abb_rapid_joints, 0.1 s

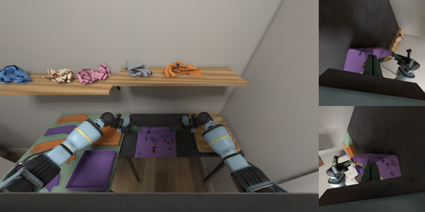R joints 41 14 -21 69 71 -74 20, 535 -98 94, 14 77 -62, -13 -60 -79, 2. L joints 51 32 -50 70 97 -58 19, 533 140 92, 15 -76 -63, 11 -62 78, 2. Torso joints 507. Base. Head 0 42. Camera 110 0 679, 74 0 -67, 0 -100 0
T_ROB_R: MoveAbsJ [40.9,14.2,-21.2,69.4,70.7,-74.2,20.4], vmax, fine, tool0;
T_ROB_R: g_MoveTo 1.9;
T_ROB_L: MoveAbsJ [50.6,31.9,-49.9,69.8,97.4,-57.9,18.6], vmax, fine, tool0;
T_ROB_L: g_MoveTo 1.9;
Set_torso [507.2];
Set_base [0.0,0.0,0.0];
Set_head [0.0,42.0];

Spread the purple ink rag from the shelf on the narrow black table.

T_ROB_R: MoveAbsJ [37.0,15.5,-20.9,75.4,70.4,-74.2,22.6], vmax, fine, tool0;
T_ROB_R: g_MoveTo 3.4;
T_ROB_L: MoveAbsJ [48.4,35.1,-51.0,75.8,97.5,-55.6,21.0], vmax, fine, tool0;
T_ROB_L: g_MoveTo 3.4;
